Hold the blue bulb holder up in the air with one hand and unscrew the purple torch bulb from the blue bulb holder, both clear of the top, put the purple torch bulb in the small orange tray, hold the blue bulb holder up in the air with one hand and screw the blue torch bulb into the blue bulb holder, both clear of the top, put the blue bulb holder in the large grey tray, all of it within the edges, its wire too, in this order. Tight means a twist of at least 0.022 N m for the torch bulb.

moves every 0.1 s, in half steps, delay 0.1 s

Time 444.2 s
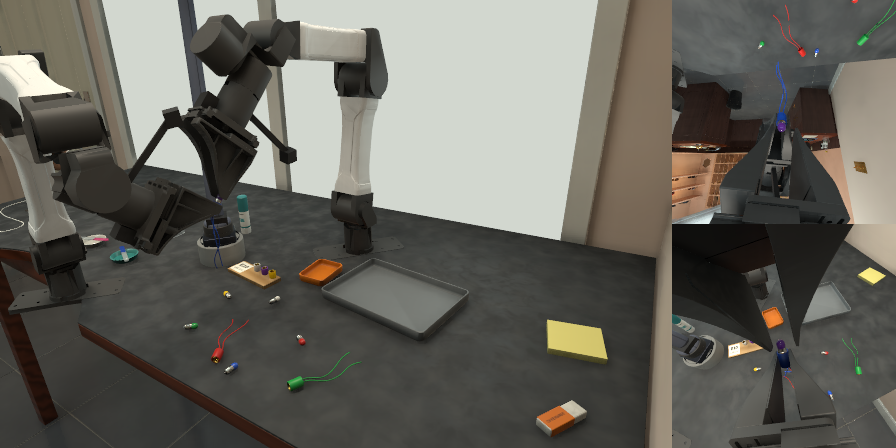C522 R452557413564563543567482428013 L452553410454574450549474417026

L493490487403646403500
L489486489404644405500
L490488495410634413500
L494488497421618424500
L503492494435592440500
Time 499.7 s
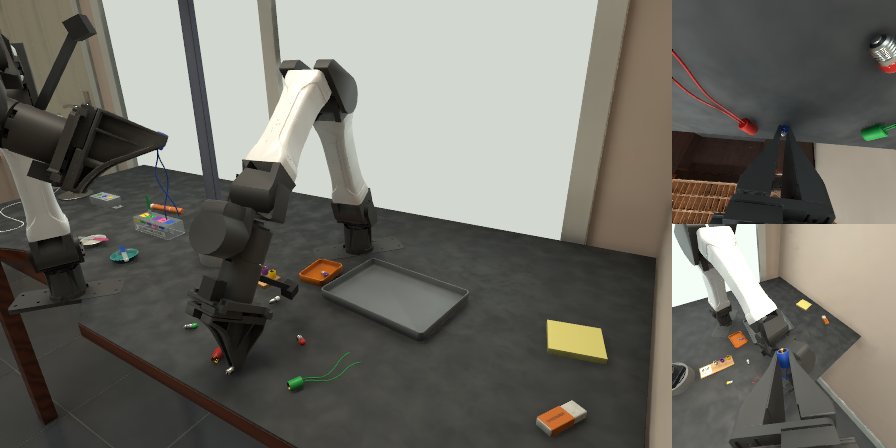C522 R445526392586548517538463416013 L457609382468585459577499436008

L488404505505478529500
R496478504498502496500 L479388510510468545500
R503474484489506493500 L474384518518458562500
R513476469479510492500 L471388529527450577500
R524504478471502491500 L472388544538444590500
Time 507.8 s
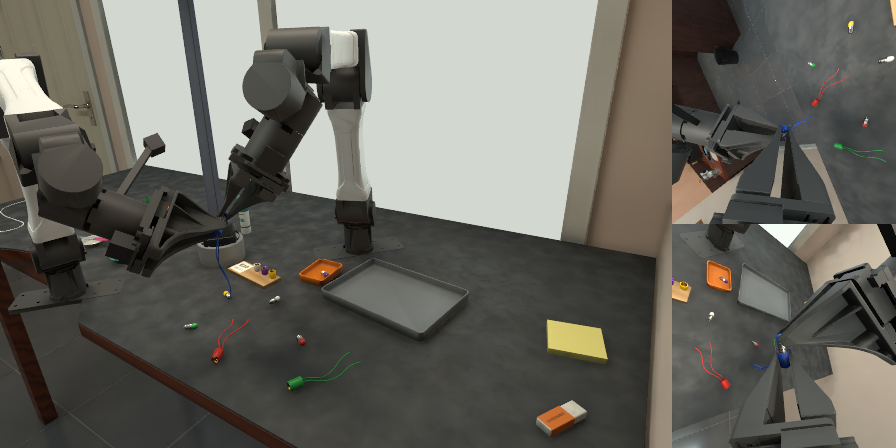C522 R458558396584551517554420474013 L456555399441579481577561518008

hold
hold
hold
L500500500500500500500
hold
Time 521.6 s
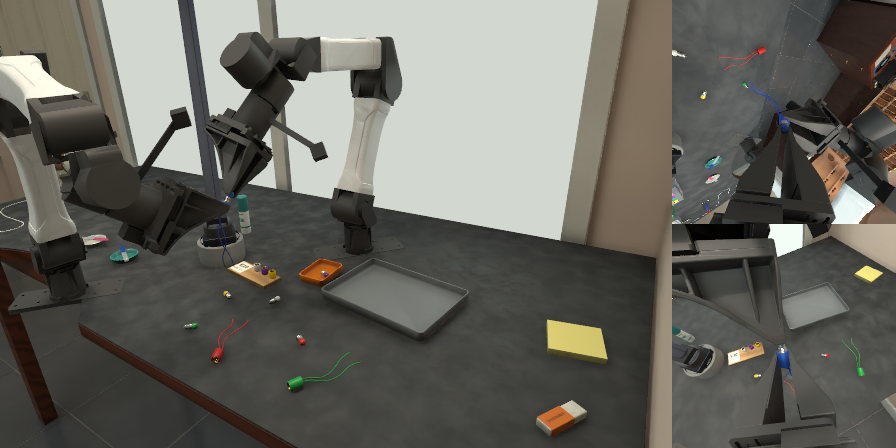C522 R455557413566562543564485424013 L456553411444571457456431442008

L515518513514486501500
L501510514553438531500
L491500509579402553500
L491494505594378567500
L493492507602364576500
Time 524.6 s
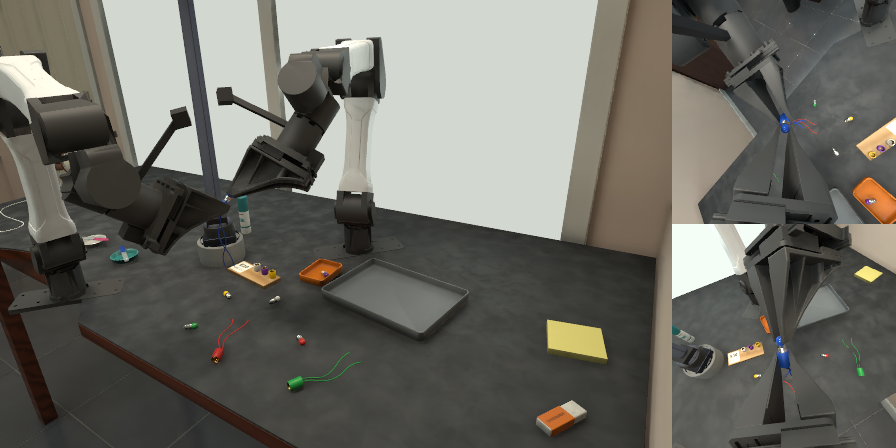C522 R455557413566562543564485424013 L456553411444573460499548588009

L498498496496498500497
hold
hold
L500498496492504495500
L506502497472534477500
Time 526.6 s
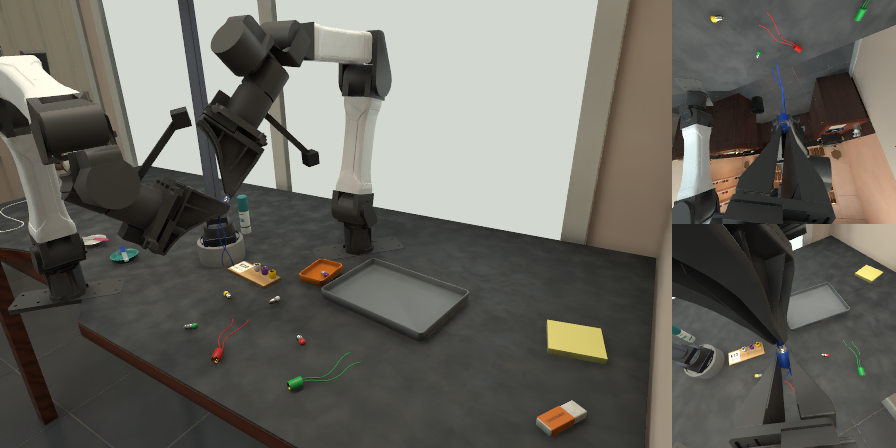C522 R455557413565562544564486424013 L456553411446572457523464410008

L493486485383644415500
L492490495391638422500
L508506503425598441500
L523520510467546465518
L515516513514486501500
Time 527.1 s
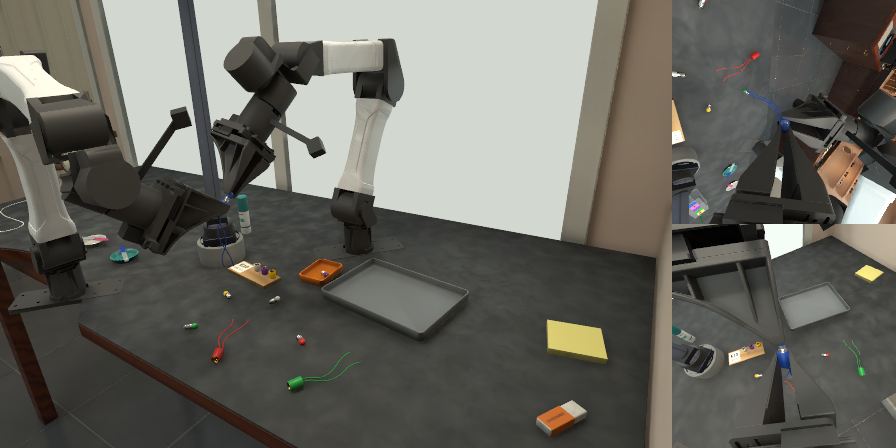C522 R455557413565562544564486424013 L456553412444571457450430449017

L501508516551440531500
L495502512577402553500
L493492505592378567500
L495492506602364576500
L497494512607358578500
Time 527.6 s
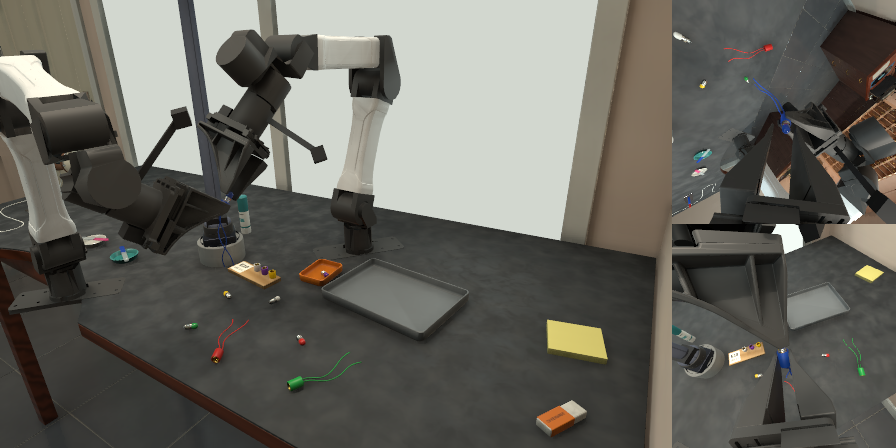C522 R455557413565562544564486424013 L455553411445572458496447415026

L497496512613356583500
L489494511615356585500
L482486504612358589500
L478482498610360592500
L480480502608360592500
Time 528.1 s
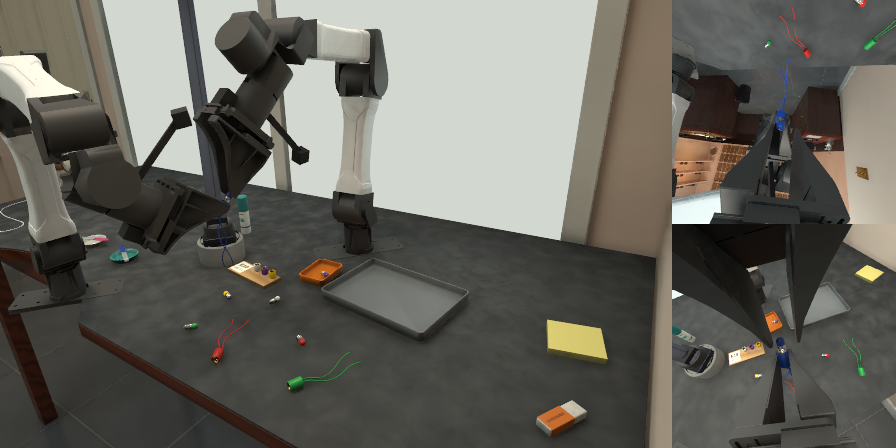C522 R455557413565562544564486424013 L456552410447572456574514434026

L485484507610360592500
L488484505610360592500
L490492501612360593500
L492490499610362592500
L494484495604364590500
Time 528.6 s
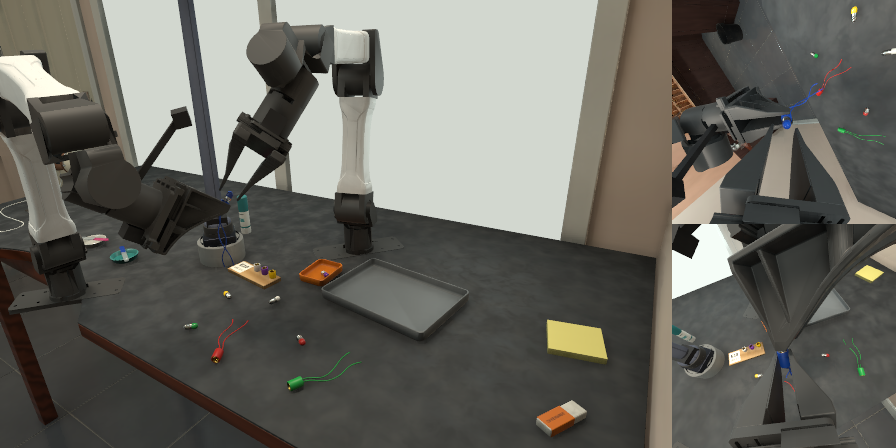C522 R455557413565562544564486424013 L456553410447574458570566527026

L494484495595374583500
L496486498584388574500
L498490500567412560500
L500492498548434547500
L500492496531456531500
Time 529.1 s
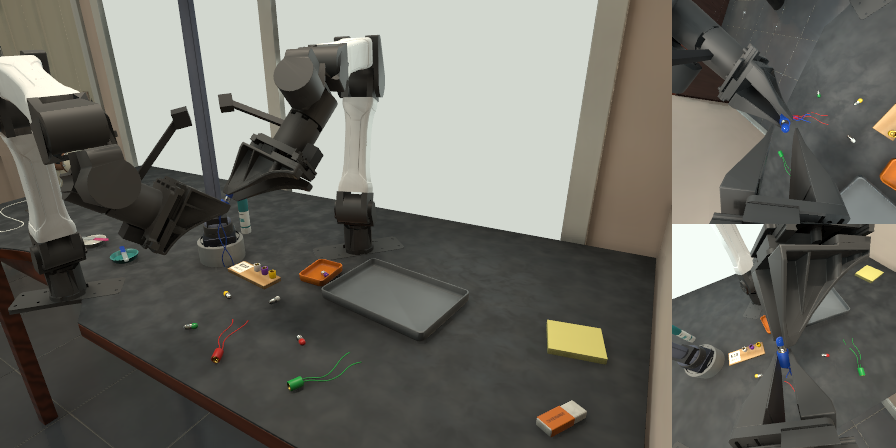C522 R455557413565562544564486424013 L456553411445573460512554583026

hold
L499490494
hold
hold
L500494496498498504500
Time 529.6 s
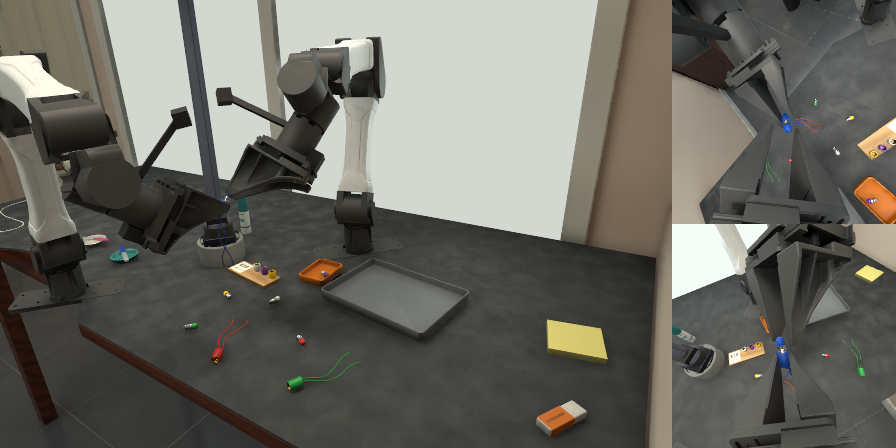C522 R455557413565562544564486424013 L456552410445573460499548588026

L501496494496500500500
L498498498
L496500500498500502482
L494500501
L496500498496498502500
L496498496496498502497
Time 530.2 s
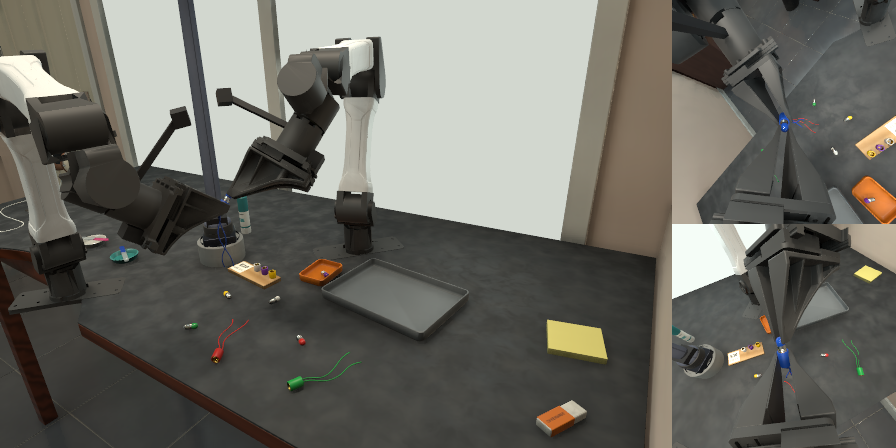C522 R455557413566562543564486424013 L456553411445573461499547588009

hold
hold
L498498496490504497500
L504502498470534477500
L512506501446570455500
L514508501424604435500
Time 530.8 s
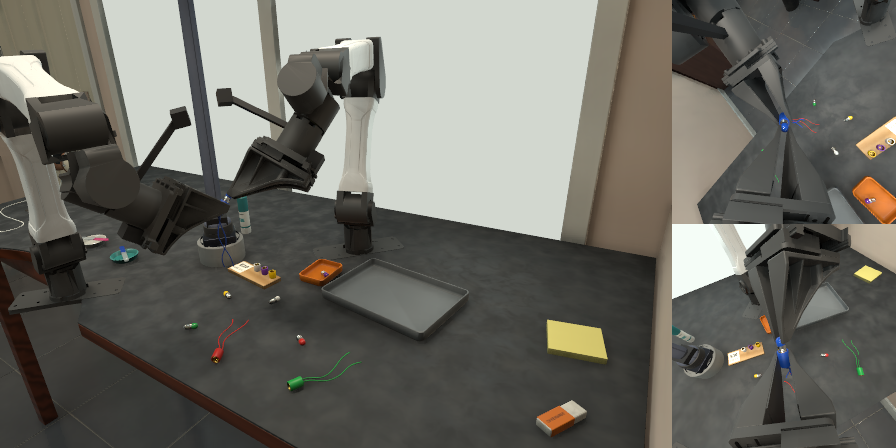C522 R455557413566562543564486424013 L456553411445573460504551586008

L514510501411626422500
L514512501401638415500
L516512497396642412500
L519512494394644408500
L521508488392642408500
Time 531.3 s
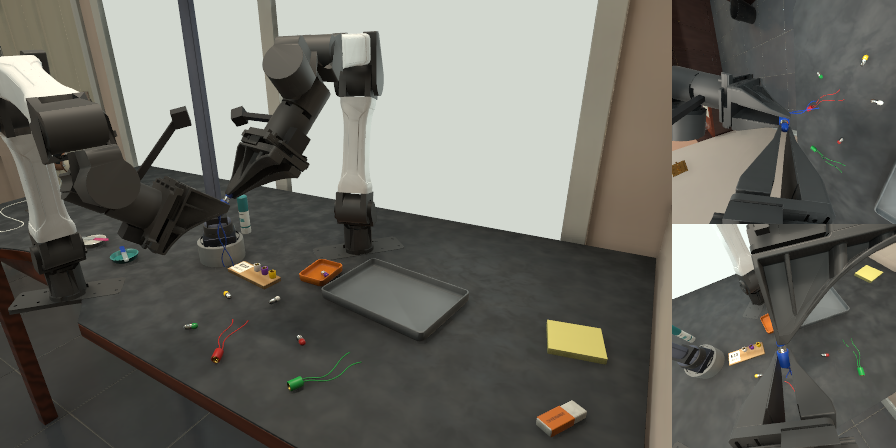C522 R455557413566562544564486424013 L456552411446574459570566526008

L520498482390640408500
L518488476386638409500
L517488473384638407500
L515488473384638407500
L513488473382638409500
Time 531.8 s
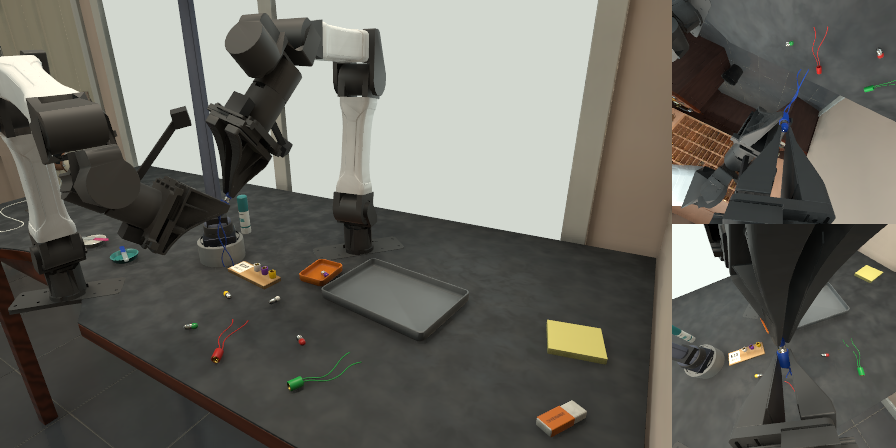C522 R455557413565562543564486424013 L455552411446573458573516434008

L509486473382640409500
L504484474382640411500
L500484478382640411500
L495486486381644415500
L495492493389638421500
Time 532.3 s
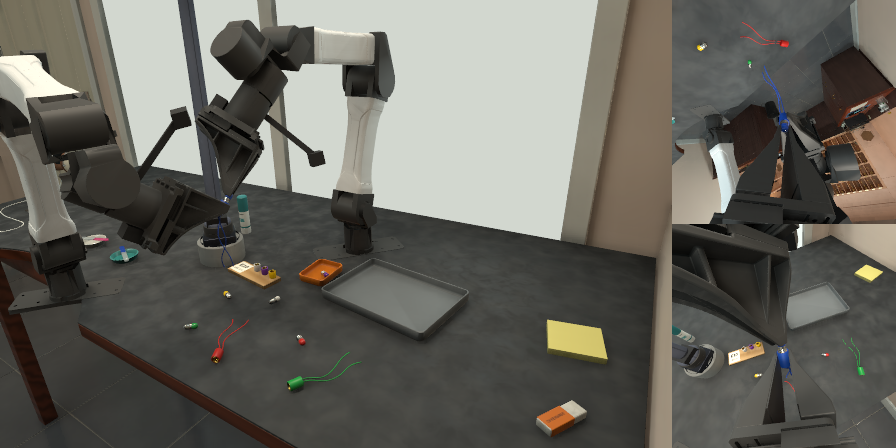C522 R455557413565562543564486424013 L455553411445572457496447415008

L510506501425598441500
L523520508467546467518
L515516511514486501500
L503508514551438531500
L495502512579402553500
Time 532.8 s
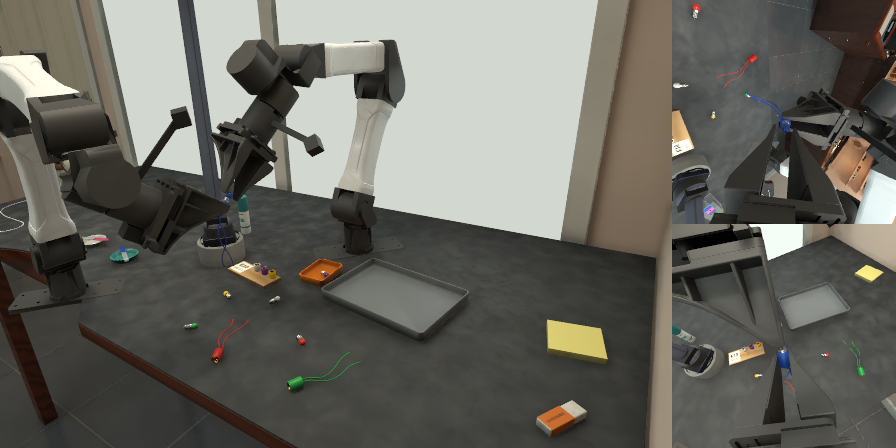C522 R455557413565562543564486424013 L457555412445572458455432442026

L493492505594378567500
L495490506602364574500
L497492514609358578500
L495494516613356581500
L489494515615356585500
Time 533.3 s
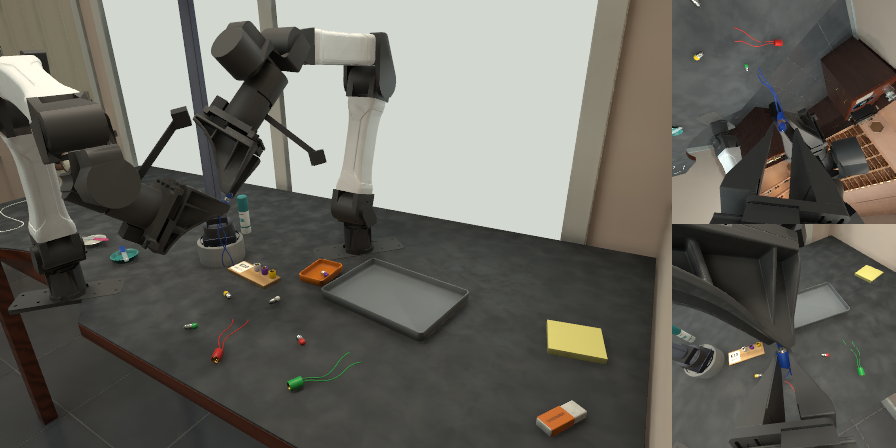C522 R455557413565562543564486424013 L455552410446572457523464410026

L483488507612358589500
L480482500610360590500
L482482502610360592500
L486484505610360592500
L488484505612360593500
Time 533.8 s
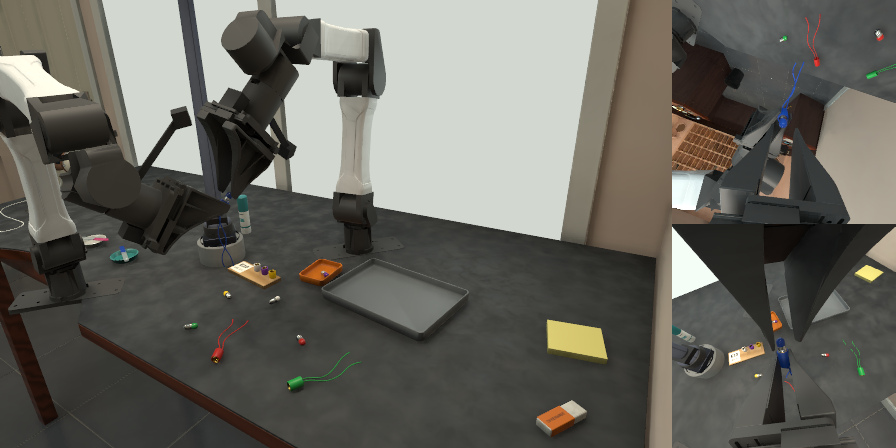C522 R455557413565562543564486424013 L455551409446572456583536457026

L492490503612360593500
L492490499610362590500
L494484495604364590500
L494486495595374583500
L496490498584388574500
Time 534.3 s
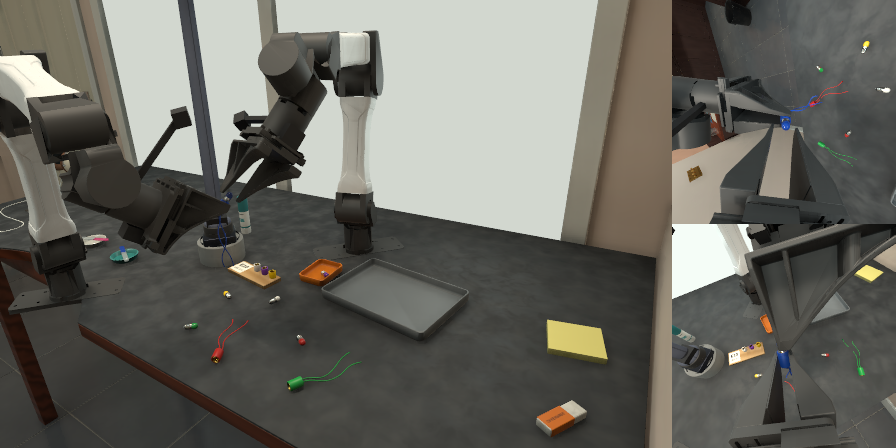C522 R455557413565562543564486424013 L456553410446574459552567553026

L498492500567412560500
L498492498548434545500
L501490494529456531500
hold
hold
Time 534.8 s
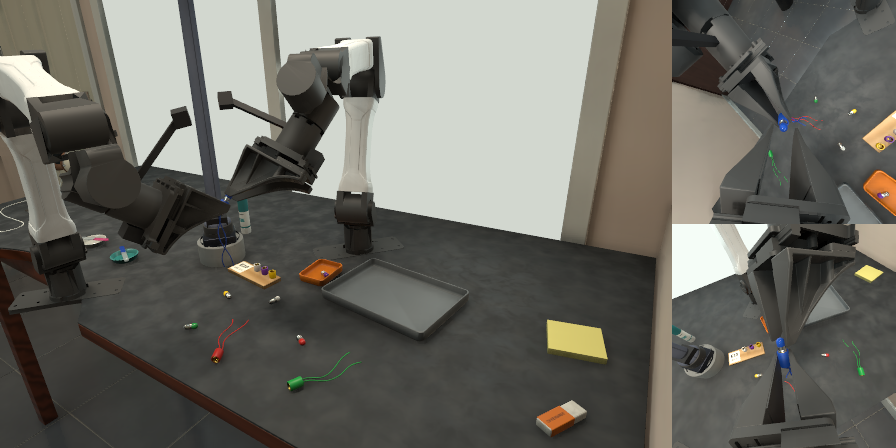C522 R455557413565562543564486424013 L456553411445573460503550586026

hold
L500496496500496504500
L502498496498498500500
L498500498
L496500502498500500482
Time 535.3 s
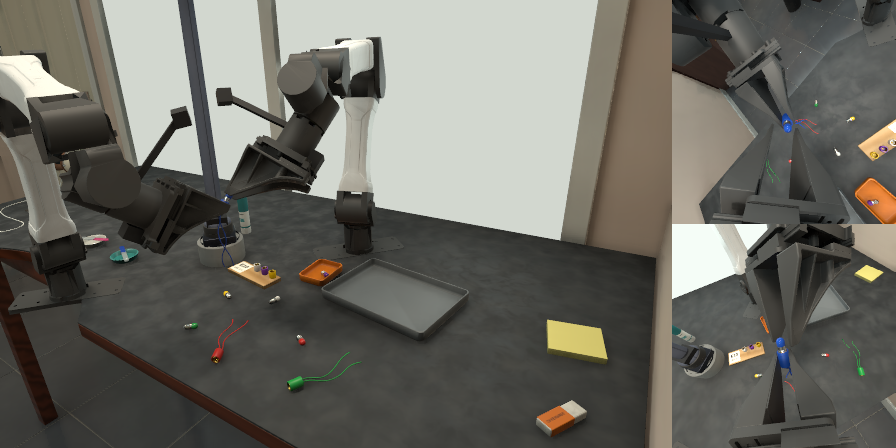C522 R455557413565562543564486424013 L456552410445573459499548588026

hold
L498500500498498502500
L498498496496498502497
hold
hold
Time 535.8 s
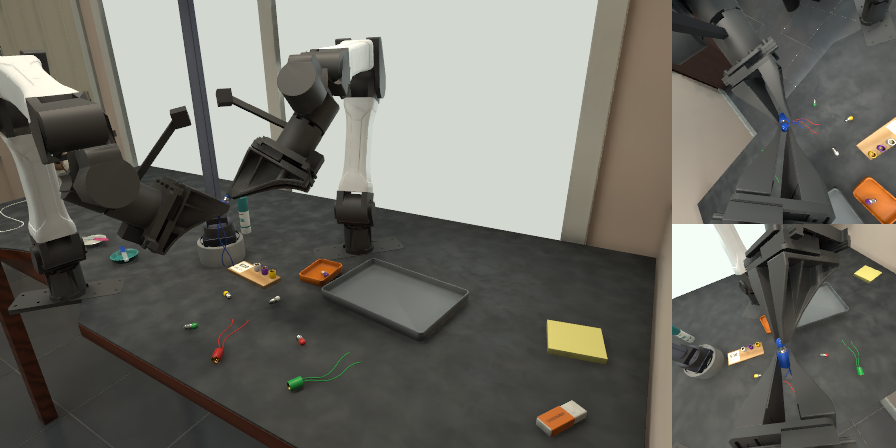C522 R455556413566562543564485424013 L456553411445573460499548588008

L498498496492504497500
L504504498472534477500
L510508499446570455500
L512510499424604435500
L512512501411626422500
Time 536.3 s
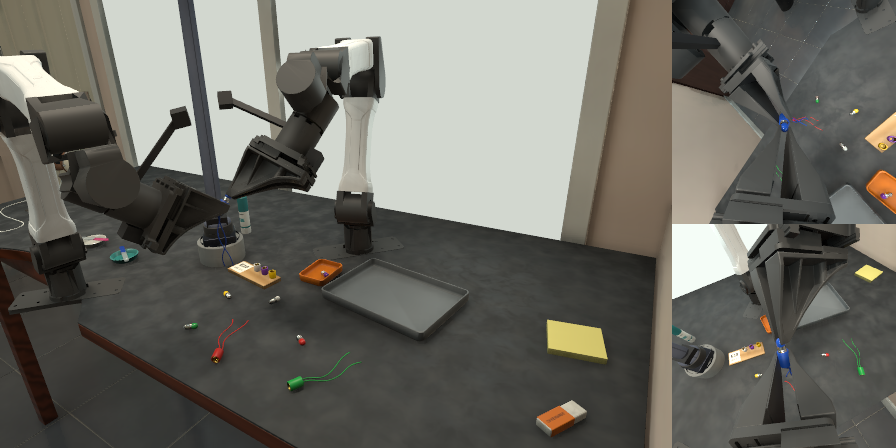C522 R455557413565562543564486424013 L456553411445573460529562573008

L514512499401638415500
L516512495396642410500
L519512492394644408500
L519508488392644408500
L520498482388640407500
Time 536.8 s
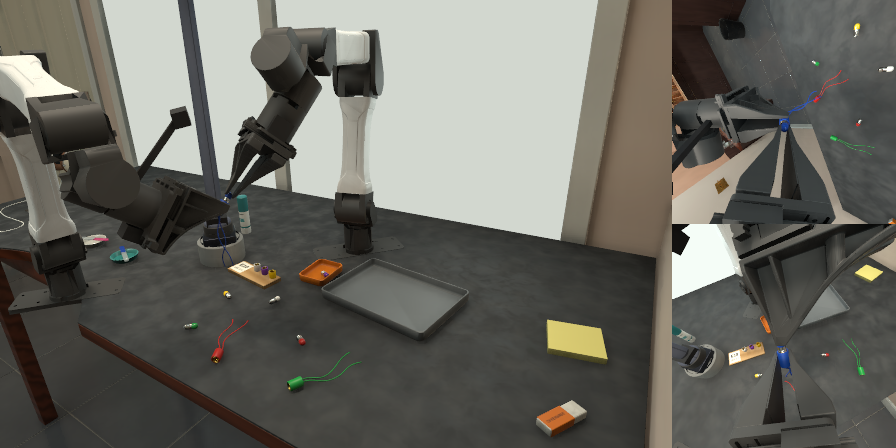C522 R455557413565562543564486424013 L455552411446574459582557496008

L518486476384636409500
L517486473384636409500
L515488473384638409500
L513488473382640409500
L509486473380640411500
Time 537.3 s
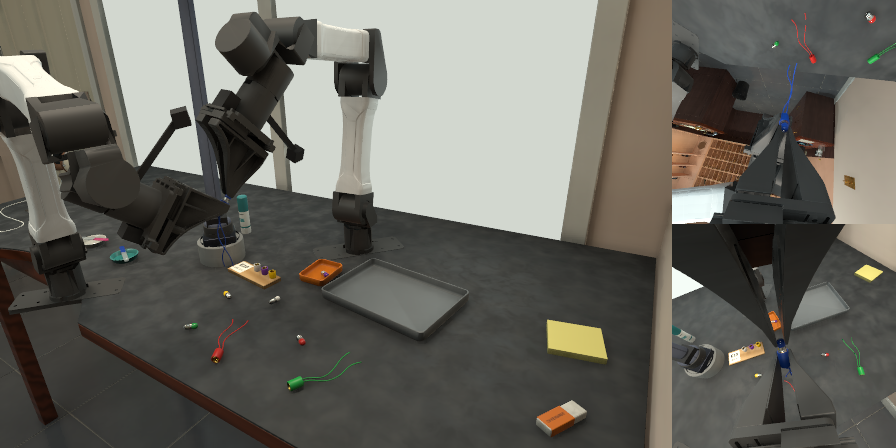C522 R455557413565562543564486424013 L455552411446573458556494417008

L504486474380640411500
L500486478379642413500
L495488484381644415500
L493494493389638419500
L510510501425596439500
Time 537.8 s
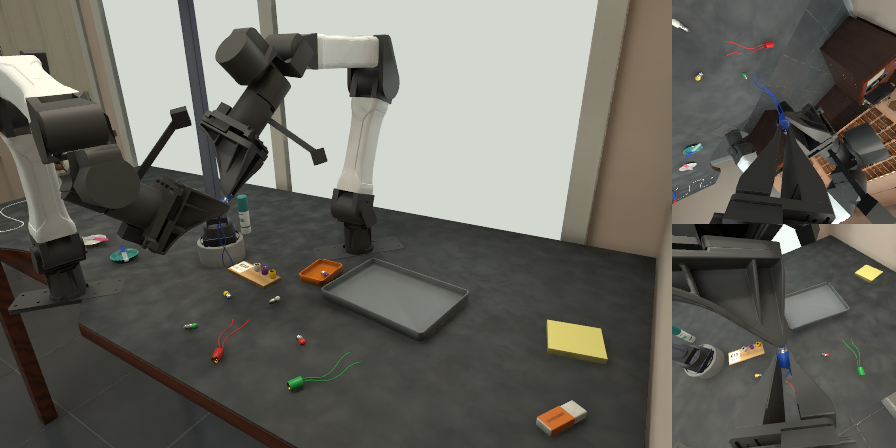C522 R455557413565562543564486424013 L455553411444571458470435431008

L525524508467544465518
L517520512514486499500
L503510516551438531500
L495500512577402553500
L495494508594378567500
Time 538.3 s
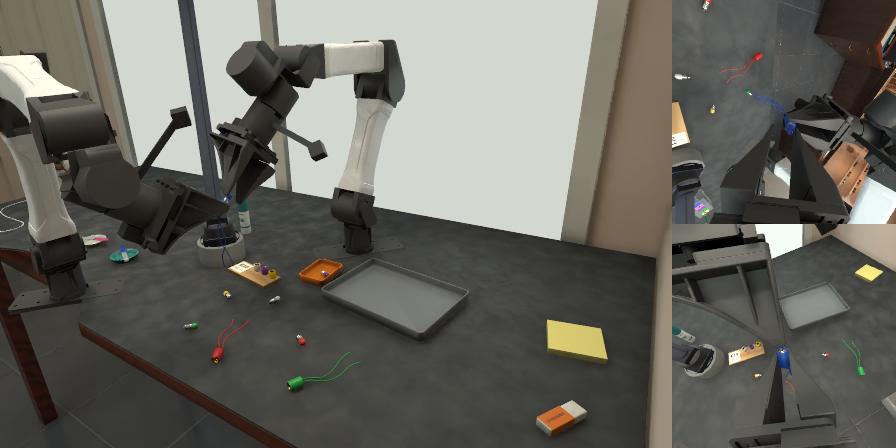C522 R455557413565562543564486424013 L456555412445572458465435433026

L495492506604364574500
L497494512609358578500
L495494514613356581500
L489494515615358585500
L483486508612360589500
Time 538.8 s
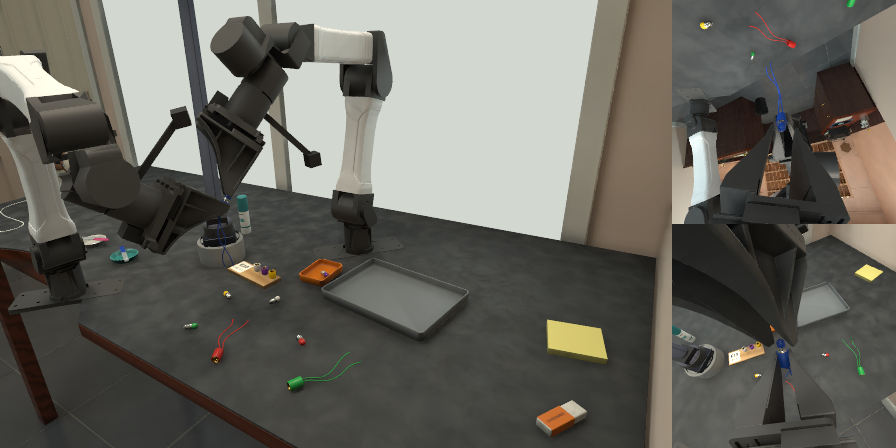C522 R455557413565562543564486424013 L455552410446572456549484414026

L480480500610360592500
L482480500610360592500
L486482505612360593500
L486484503612362593500
L490492501614362593500
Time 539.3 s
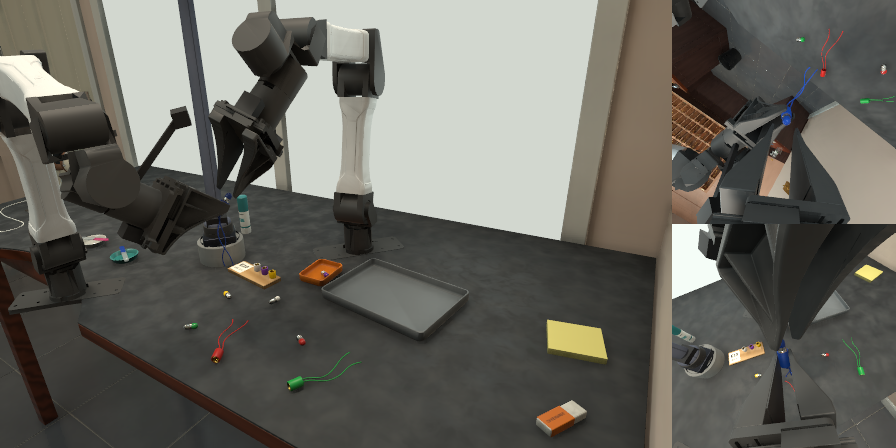C522 R455557413565562543564486424013 L455551409446572456583554485026

L492494499612362591500
L494488495606364588500
L494484497595374583500
L496486500584388574500
L498490500567412560500
